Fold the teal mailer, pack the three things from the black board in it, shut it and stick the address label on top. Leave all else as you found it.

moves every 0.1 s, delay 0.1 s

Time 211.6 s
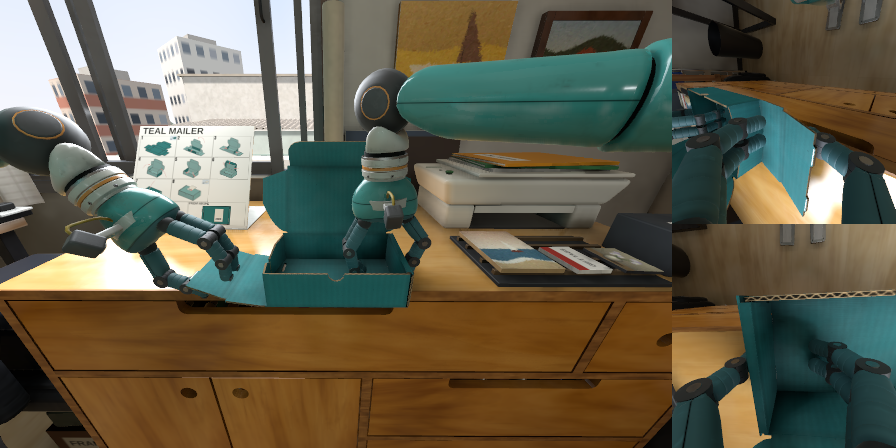C523 R518551329506600500400506501056t500462645i512535646m488535646e576493286 L457546320564577499423564502040t500530645i512472646m488472646e378491259 E500523

Ri500508502 L509476521
L513476518t500499500
Ri500508503m500508503 L516476514t500498500
Ri500509503 L520478511t500497500
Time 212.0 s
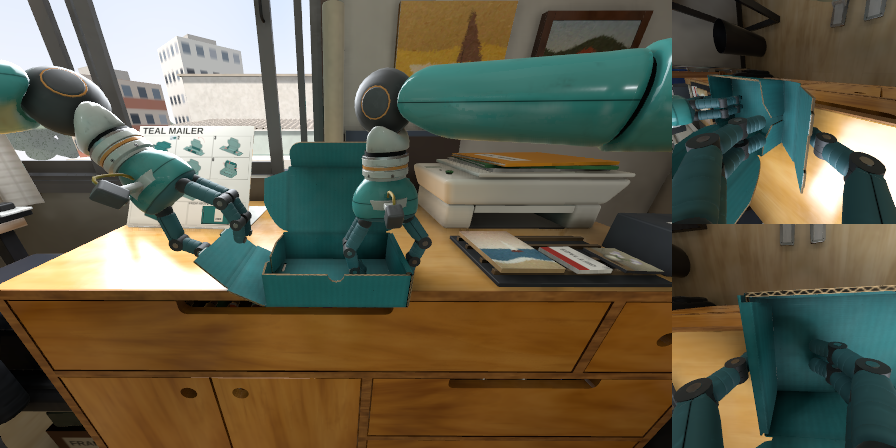C523 R518551329506600500400506501056t500462645i512535646m488535646e576492286 L462536327564577499423564502042t500531646i512472646m488472646e383488266 E500523

L523480507e510491514
Ri500509502m500508502 L525484504t500497500e510492513
L524488502t500497500e510495511
Ri500510501m500509501 L522491502
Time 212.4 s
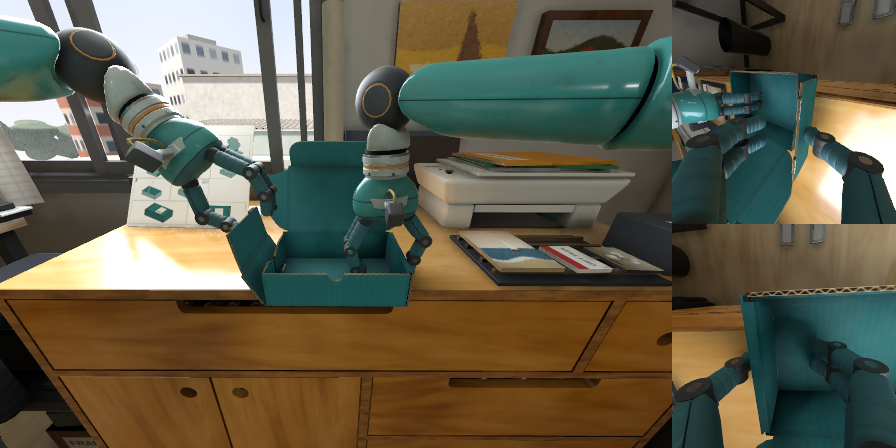C523 R518550329506600500400506501057t500462645i512536647m488536647e577492286 L472528328564577499423564502040t500529646i512472646m488472646e388484272 E500523

L520495501
Ri500510501m500509501 L508500500
Ri500510501 L484506498t500498499
L467512497
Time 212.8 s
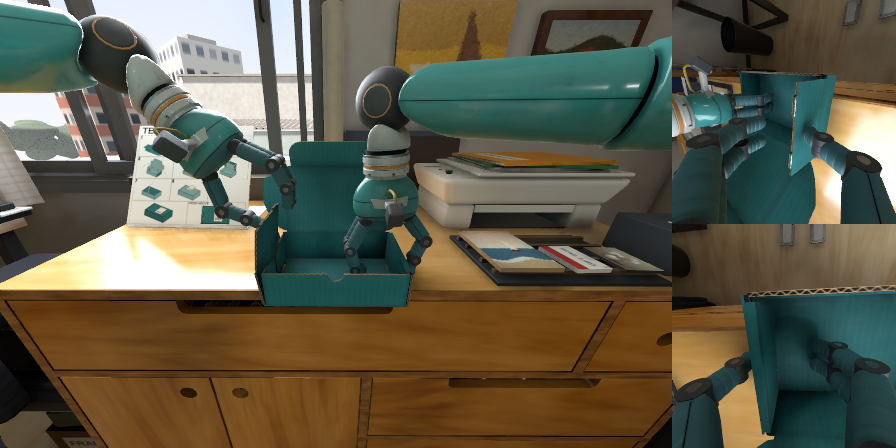C523 R518550329506600500400506501058t500462645i512537647m488537647e576492286 L474527328564577499423564502038t500528646i512472646m488472646e388485272 E500523

L466517496t500500499
Rm500509501 L476515497
Ri500510501 L489508499t500501500
Lt500501500
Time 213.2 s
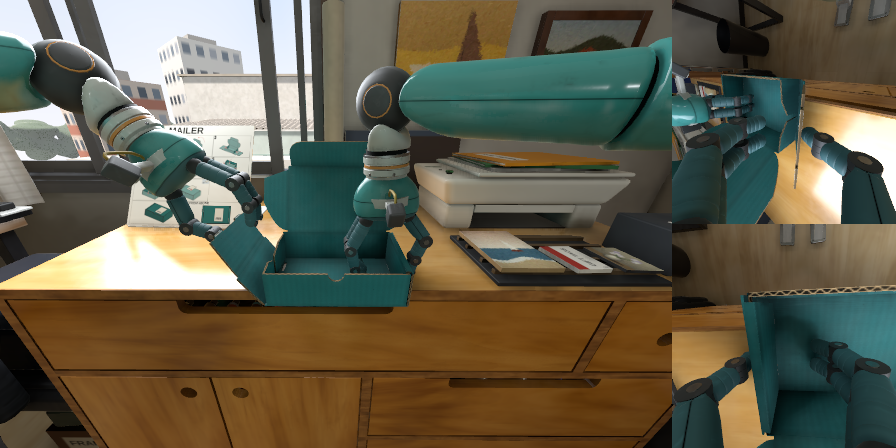C523 R519550329506600500400506501057t500462645i512536647m488537647e577492286 L464533326564577499423564502039t500528645i512472646m488472646e383486267 E500523

hold
hold
L499501502
L498501502t500498500i500503500m500503500
L485500499t500496500i500504500m500504500
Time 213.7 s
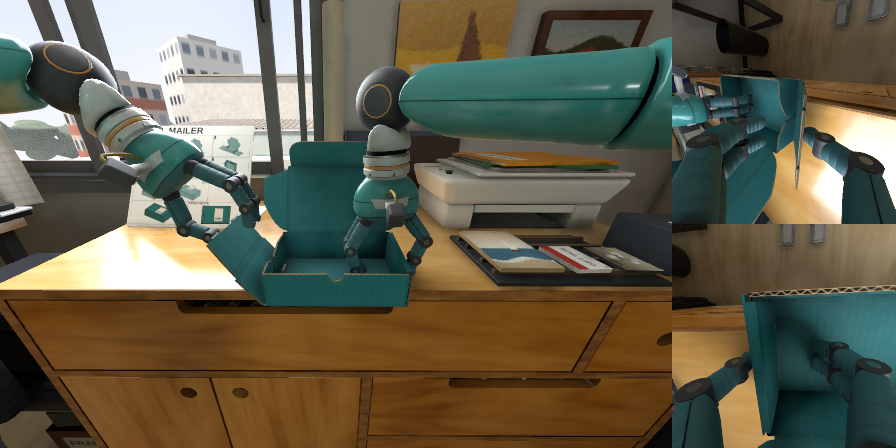C523 R519550329506600500400506501058t500462645i512537646m488537646e577492286 L464533326564577499423564502039t500529645i512472646m488472646e383486266 E500523

L469499497m500504500e485492486
L461501498500500498500t500496500i500504500m500504500e484493483
L462506500499500497500t500496500i500504500m500504500
L472512501499500497500i500504500m500504500
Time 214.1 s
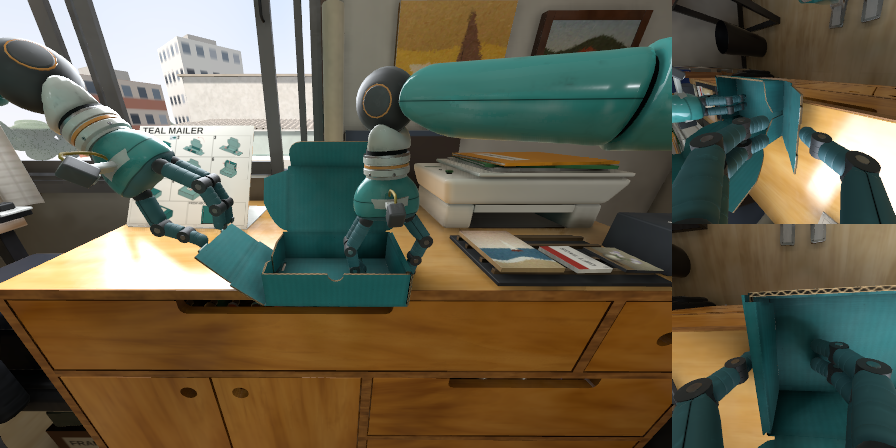C523 R519551329507600500400507501058t500462645i512537646m488537646e577492286 L451533325565576499424565502031t500524645i512477646m488477646e377485260 E500523

Ri500510502 L484516501500501496500t500495499i500504499m500504499
L492519501500501496500t500499500i500501500m500501500
L497519502500500496500t500495499i500503499m500504499
Rm500508502 L510513503t500501501i500500501m500500501
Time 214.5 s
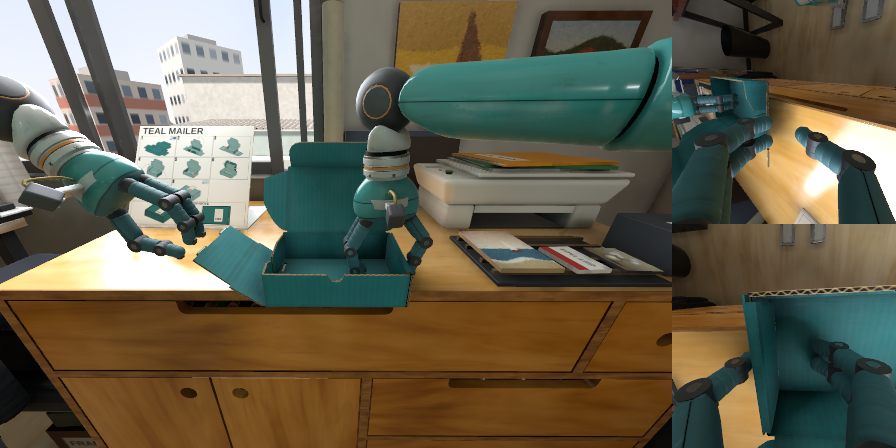C523 R519551329506600500400506501058t500462645i512537646m488537646e577492286 L445540325569572498428569502024t500521645i512480646m488480646e376490257 E500523

L522505503t500497500i500502500m500503500
Rm500509502 L528496503t500502501i500499501m500498501
L527490502
L526488501i500498501e506493510
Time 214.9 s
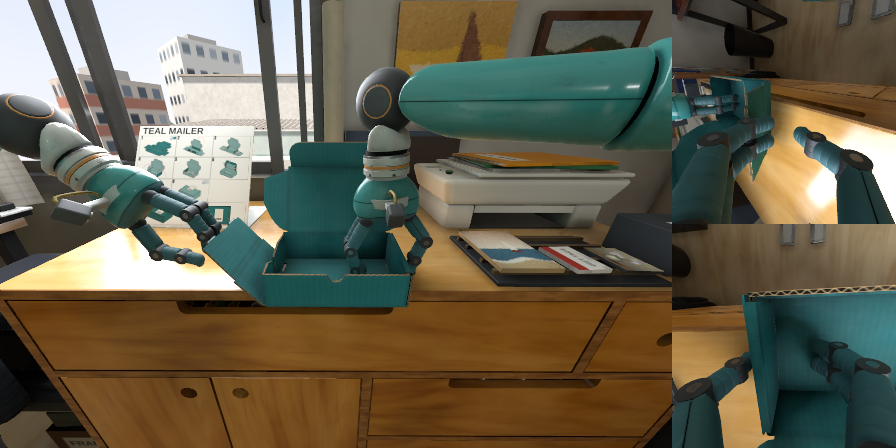C523 R519551329506600500400506501058t500462645i512537647m488537647e577492286 L454540325571571499429571502021t500519645i512481646m488481646e379491261 E500523

L527487501500500501500m500499500e506492511
L528489501500500503500
L528493500499500505500
Ri500511501 L525495501500500507500i500498500
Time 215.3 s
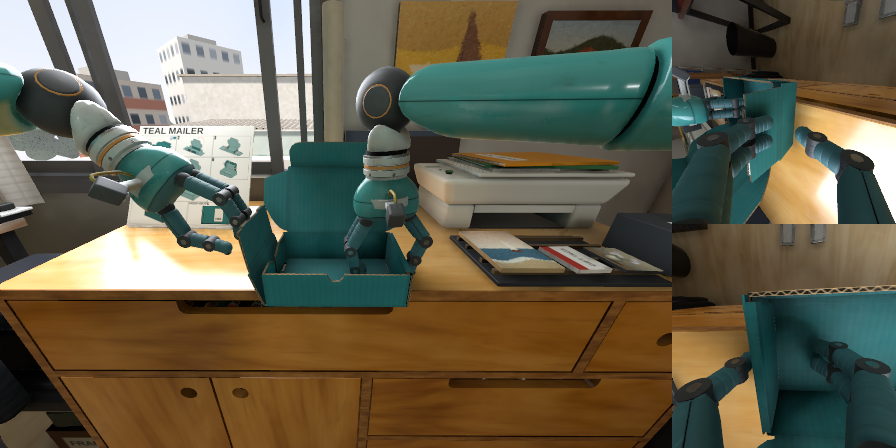C523 R519550329506600500400506501058t500462645i512537647m488537647e577492286 L466535325568573499427568502024t500521645i512480647m488480647e383488266 E500523

L520499501500500509500i500499500
L517504501500500509500
L515509501500500509500
L513514501500500509500
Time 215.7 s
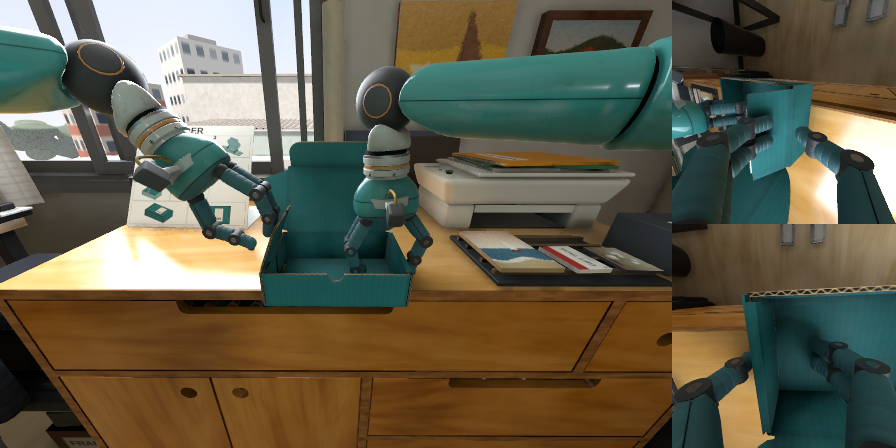C523 R519550329507600500400507501058t500462645i512537647m488537647e577492286 L473534325560580499420560502023t500521645i512481646m488481646e388486271 E500523

Rm500509501 L509517501500500509500
L504513501500500506500i500499501
hold
L499504501
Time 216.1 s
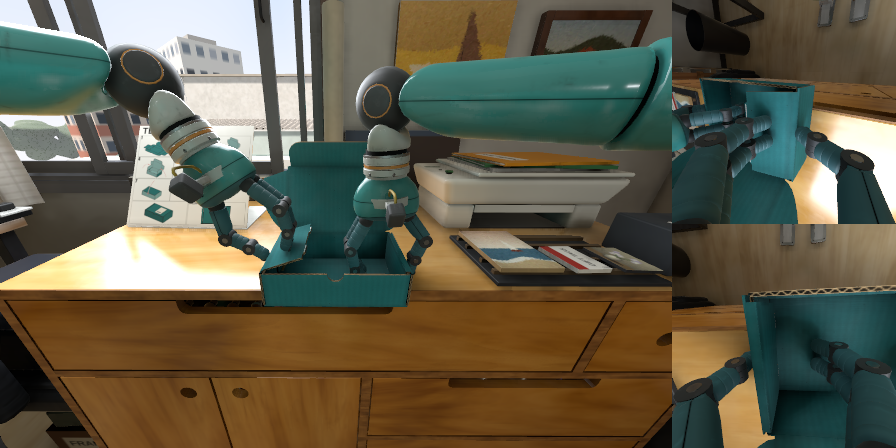C523 R519550329506600500400506501058t500462645i512537647m488537647e577492286 L477539325550587500413550503025t500521645i512478647m488480646e393485275 E500523

Li500502500
Li500503500m500501500
L501507501499500507500i500506499m500504500
L503511501499500517500
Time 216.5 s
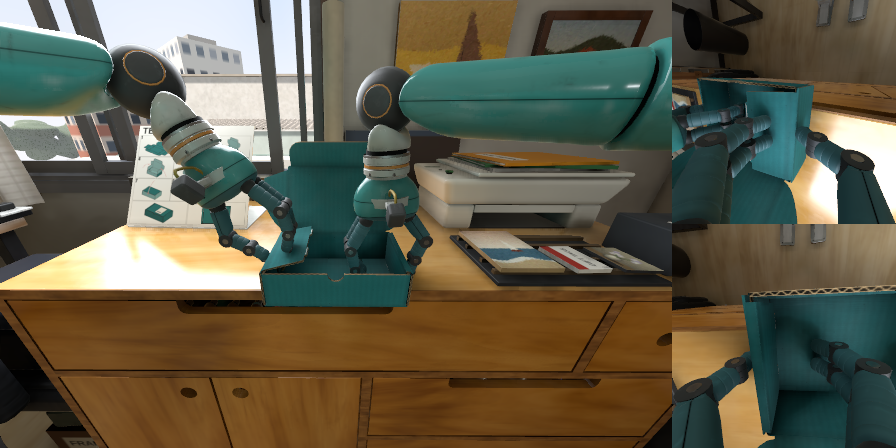C523 R519550329506600500400506501058t500462645i512537647m488537647e577492286 L477539325550587500413550503025t500521645i512478647m488480646e393485275 E500523

L504513501500500523500i500507499m500505500
L503513501500500525500i500503500m500502500e533484522
L502514501500500525500t500494498i500504499m500503499
Rm500508501 L502515502500499524500
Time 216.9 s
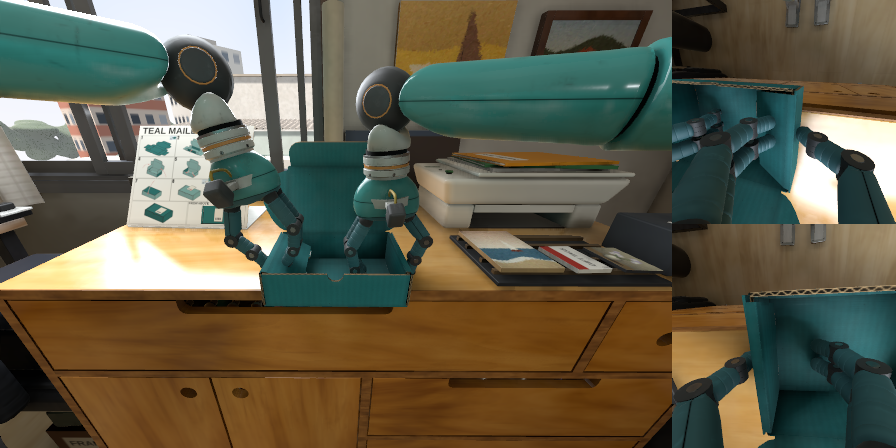C523 R519550329507600500400507501058t500462645i512537647m488537647e577492286 L478544325522597500403522503021t500522645i512483647m488484646e404480283 E500523

L501514502500499521500
L500512501500500516500i500503499m500503499
L500510501500500510500t500495499i500504499m500504499
L499508501500500507500t500494499
